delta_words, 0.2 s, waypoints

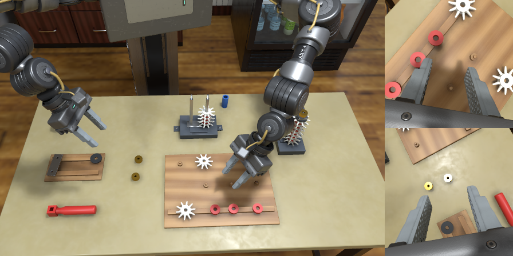R -239 673 486, 49 87 -11, -22 0 -98, 47. L 124 792 427, -44 87 -23, -48 -1 87, 43. Base. Camera 1672, 1 80 60, 100 -2 0

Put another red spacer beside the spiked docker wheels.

R right 0 tipaway 0 open 1 L right 11 down 59 near 52 tipnear 1 ccw 7 B500500500
